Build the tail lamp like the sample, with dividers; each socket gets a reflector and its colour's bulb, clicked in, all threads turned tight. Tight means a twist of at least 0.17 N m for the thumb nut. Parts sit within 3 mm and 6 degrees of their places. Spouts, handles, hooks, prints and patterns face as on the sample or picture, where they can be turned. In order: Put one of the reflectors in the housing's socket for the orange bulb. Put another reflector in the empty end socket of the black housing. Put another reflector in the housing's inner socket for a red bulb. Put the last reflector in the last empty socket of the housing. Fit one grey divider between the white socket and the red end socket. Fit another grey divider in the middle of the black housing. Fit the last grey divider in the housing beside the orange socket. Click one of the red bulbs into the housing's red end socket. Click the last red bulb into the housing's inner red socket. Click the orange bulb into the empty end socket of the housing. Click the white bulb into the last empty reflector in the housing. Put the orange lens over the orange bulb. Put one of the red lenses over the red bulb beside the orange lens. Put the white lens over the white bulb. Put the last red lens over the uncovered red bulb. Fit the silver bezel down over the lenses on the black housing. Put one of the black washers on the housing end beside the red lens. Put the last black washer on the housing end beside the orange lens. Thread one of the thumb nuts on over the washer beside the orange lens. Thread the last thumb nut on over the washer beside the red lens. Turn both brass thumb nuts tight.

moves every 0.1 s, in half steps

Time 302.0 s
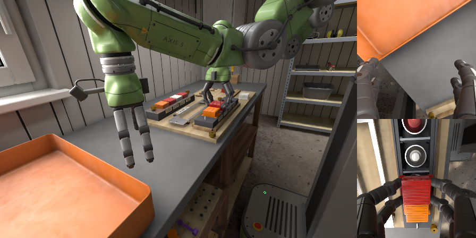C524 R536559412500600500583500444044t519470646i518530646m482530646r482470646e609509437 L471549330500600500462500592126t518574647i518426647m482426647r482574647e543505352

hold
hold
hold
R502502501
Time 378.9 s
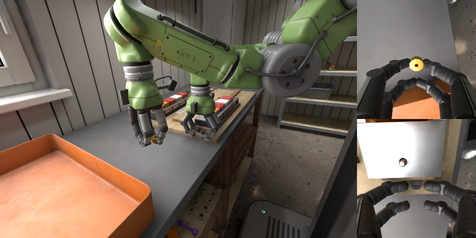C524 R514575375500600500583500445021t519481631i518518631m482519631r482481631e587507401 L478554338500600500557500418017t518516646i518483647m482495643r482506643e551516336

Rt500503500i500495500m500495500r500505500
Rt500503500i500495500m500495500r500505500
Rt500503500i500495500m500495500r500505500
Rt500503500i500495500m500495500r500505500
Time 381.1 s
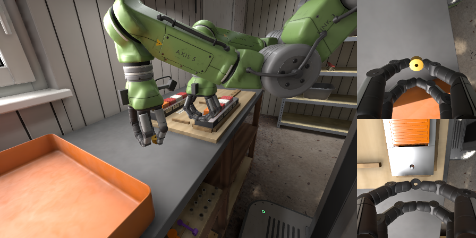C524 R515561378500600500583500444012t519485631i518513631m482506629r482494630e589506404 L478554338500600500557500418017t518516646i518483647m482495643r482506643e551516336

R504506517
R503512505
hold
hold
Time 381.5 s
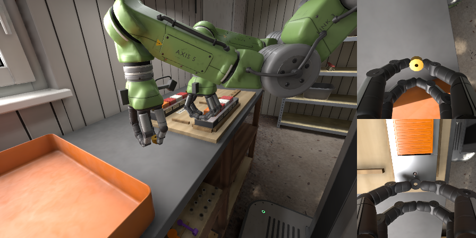C524 R516562382500600500583500444012t519485631i518513631m482506629r482494630e590507405 L478554338500600500557500418017t518516646i518483647m482495643r482506643e551516336

hold
R506498505 L504498501
R509500511
R510502513
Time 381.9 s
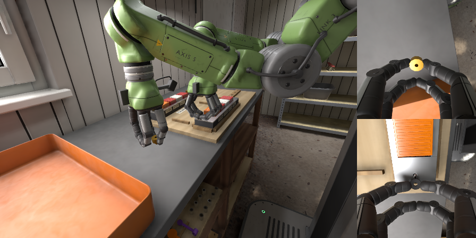C524 R517562383500600500583500444012t519485631i518513631m482506629r482494630e591507405 L478554338500600500557500418017t518516646i518483647m482495643r482506643e551516336

R511504512
R508508507
R503510503
R502510501
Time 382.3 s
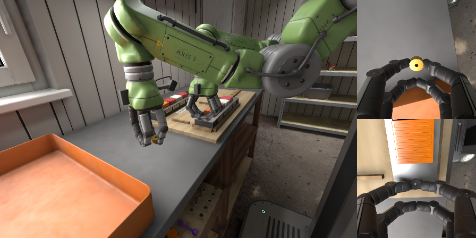C524 R518563384500600500583500444012t519485631i518513631m482506629r482494630e592508406 L478554338500600500557500418017t518516646i518483647m482495643r482506643e551516336

R503508503
R504504501
hold
hold
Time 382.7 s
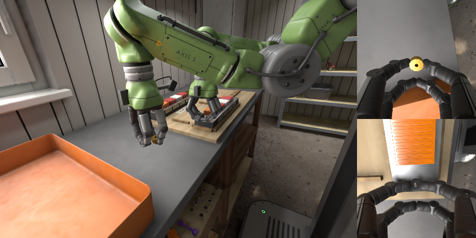C524 R518565384500600500583500444012t519485631i518513631m482506629r482494630e592508406 L478554338500600500557500418017t518516646i518483647m482495643r482506643e551516336

hold
Rt500502499i500496498m500498499r500502499
R503500500t500500501i500499500m500499500r500501500
Rt500499500i500501500m500501500r500499500
R502498501t500498500i500502500m500502500r500498500
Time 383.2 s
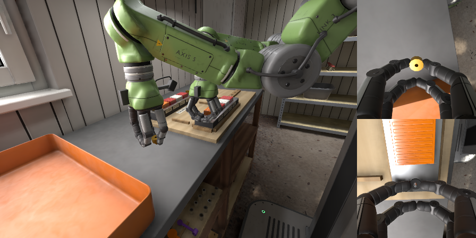C524 R518565384500600500583500444013t519485631i518513631m482507630r482493630e592508406 L478554338500600500557500418017t518516646i518483647m482495643r482506643e551516336

R502494501t500497500i500503500m500503500r500497500
R503492500t500494499i500507499m500511500r500489500
R503484500t500496499m500511500r500489500
R503474500i500504500m500509501r500491501
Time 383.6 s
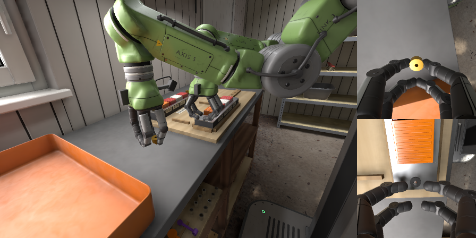C524 R518562384500600500583500444024t519479631i518519630m482516630r482483630e592508406 L478554338500600500557500418017t518516646i518483647m482495643r482506643e551516336

R502458501t500501500
R504446501t500501500m500502501
R503452500r500499500
R503468500
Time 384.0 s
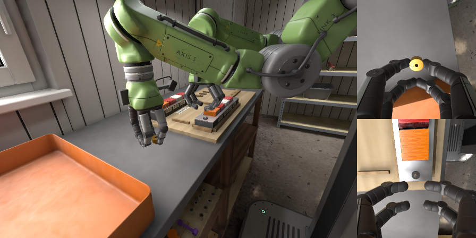C524 R518553384500600500583500444024t519480630i518520631m482519631r482481631e591506406 L478554338500600500557500418017t518516646i518483647m482495643r482506643e551516336

R502484501
hold
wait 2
Rm500501500
Rt500494506i500506506m500507506r500494506
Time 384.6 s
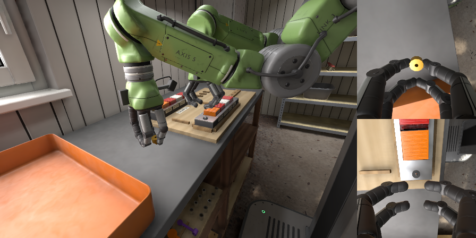C524 R518552384500600500583500444024t519480630i518520631m482519631r482480631e590505406 L478554338500600500557500418017t518516646i518483647m482495643r482506643e551516336

Rt500479514i500522515m500523515r500477515
Rt500461517i500541516m500542517r500458517
Rt500455510i500546509m500546509r500453509
Rt500470503
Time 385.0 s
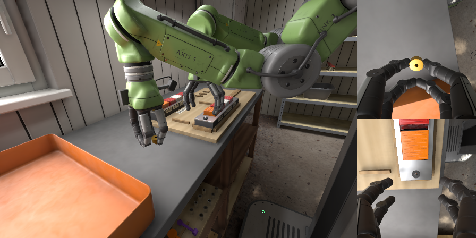C524 R518552384500600500583500444082t519452647i518549648m482550648r482451648e590505406 L478554338500600500557500418017t518516646i518483647m482495643r482506643e551516336

Rt500483498i500517498m500516498 Lr500483491
Rm500506499 Lm500516491r500484491
Rr500498500 Lm500515491
R504498501t500504500i500498500m500497500r500503500 L503496503
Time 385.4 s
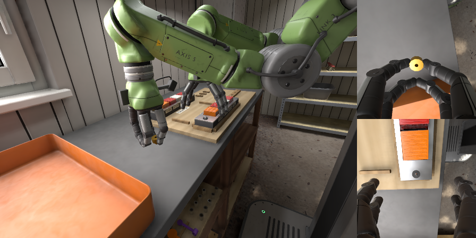C524 R518552384500600500583500444126t519427647i518574647m482574647r482427647e590505406 L478554338500600500557500418017t518516646i518483647m482495642r482506643e551516336

R506498511500506500500t500512500i500491500m500491500r500509500 L505492507m500516491
R512498523500514500500t500513500i500488500m500488500r500512500 L508490518499496502500
R519500545500526500500t500510500i500489500m500489500r500511500 L517492538499492502500r500483491
R528500566500538500500t500506500i500490500m500489500r500511500 L524494561499490504500
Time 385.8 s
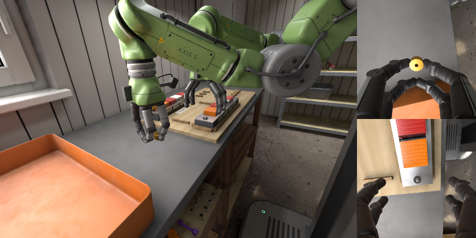C524 R520552389500600500576500435106t519440647i518562647m482562647r482438647e593506408 L479553343500600500560500420017t518516646i518483647m482495642r482506643e552517337

R533500584500550500500t500504500i500489500m500489500r500511500 L530496581498486506500
R537500595500558500500t500504500i500489500m500489500r500511500 L537498592497484503500
R537500598500560500500t500505500i500489500m500489500r500511500 L538498596497484503500
R539502596501560498500t500507500i500489500m500489500r500511500e517510517 L537498595496484505500e516494521
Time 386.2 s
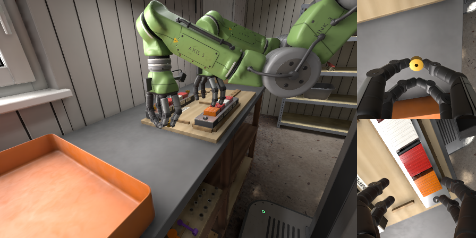C524 R527552409500600499544499410088t519446647i518550647m482549647r482451647e601510416 L486553362497600497568500427017t518516646i518483647m482495642r482506643e557518342

R539502596501560498500t500508500i500489500m500489500r500511500e530512526 L540498592496482505500
R537500598502558501500t500508500i500489500m500489500r500511500e530510526 L545498592497482503500
R537502598503558500500t500508500i500488500m500488500r500512500e526506522 L555500587497484503500
R537500598501560498500t500508500i500488500m500488500r500512500 L564498576497484503500
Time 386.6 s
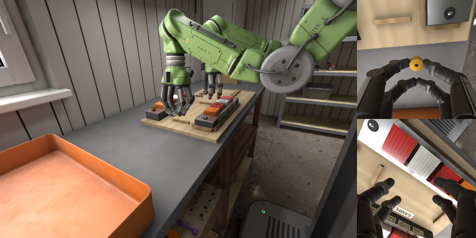C524 R535552430500600500501500400065t519456647i518537647m482536647r482464647e608512421 L495553381494600492577500436017t518516646i518483647m482495642r482506643e560518347

R538500596501560498500t500508500i500488500m500488500r500512500 L577498545499486502500
R538500596501558498500t500511500i500494500m500494500r500506500 L587498512499490502500
R537500595501558498500t500512500i500494500m500494500r500506500 L577502481499492502500
R537500592503558500500t500513500 L555506460500494500500
